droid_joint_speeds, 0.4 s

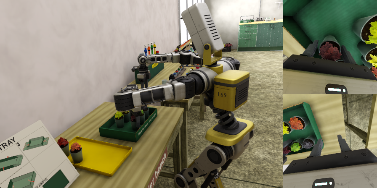R joints 99 -8 -94 47 -79 92 -149, 520 62 962, 0 0 -100, 40 -91 0, 50. L joints 90 70 -101 119 84 -81 122, 368 295 847, 0 1 -100, 95 -31 -1, 74. Torso joints 355. Base. Camera -554 1007 1454, 72 -61 -35, -67 -74 -9

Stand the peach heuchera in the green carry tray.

[0.00, 0.00, 0.00, 0.00, 0.00, 0.00, 0.00, 0.55, 0.09, 0.01, -0.02, 0.02, 0.05, -0.04, 0.00, 0.33, 0.000, 0.000, 0.000, 0.000]
